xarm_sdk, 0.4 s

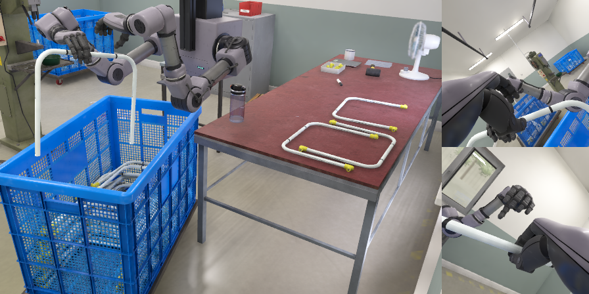R 592 7 1166, -1 64 -77, 0 77 64, 0, tips 14 42 122, 20 48 125, 5 46 123, -10 42 119, -30 58 108. L 516 52 1234, 0 -65 -76, 0 76 -65, 41, tips 15 -19 124, 23 -75 125, 5 -75 125, -13 -76 122, -34 -76 109. Base. Camera 1359 1259 1522, -69 -58 -43, -66 75 3
right.set_servo_cartesian([591.8, 7.0, 1165.8, 140.3, -0.3, -179.8])
right.set_gripper_position(0)
right.move_thumb(14.1, 42.2, 122.4)
right.move_index(20.5, 48.2, 124.9)
right.move_middle(5.0, 46.4, 122.7)
right.move_ring(-10.3, 41.8, 119.2)
right.move_little(-30.4, 58.0, 108.3)
left.set_servo_cartesian([516.0, 52.0, 1234.1, -139.7, -0.1, -179.9])
left.set_gripper_position(366)
left.move_thumb(14.8, -18.9, 124.1)
left.move_index(23.1, -75.4, 125.0)
left.move_middle(5.0, -75.0, 125.3)
left.move_ring(-13.3, -75.7, 121.7)
left.move_little(-34.1, -75.7, 109.3)
base.move(0.0, 0.0, 0.0)

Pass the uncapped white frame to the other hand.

right.set_servo_cartesian([592.0, 6.6, 1166.1, 140.2, -0.3, -180.0])
right.move_thumb(21.2, 73.2, 106.1)
right.move_index(18.5, 23.3, 111.0)
right.move_middle(5.0, 40.1, 119.2)
right.move_ring(-10.5, 41.6, 119.1)
right.move_little(-30.6, 57.1, 109.2)
left.set_servo_cartesian([515.3, 45.9, 1226.0, -139.7, 0.4, -179.9])
left.set_gripper_position(364)
left.move_thumb(14.7, -18.7, 124.1)
left.move_index(22.8, -75.4, 125.0)
left.move_middle(5.0, -74.8, 124.7)
left.move_ring(-13.7, -75.5, 121.7)
left.move_little(-33.8, -75.9, 109.3)
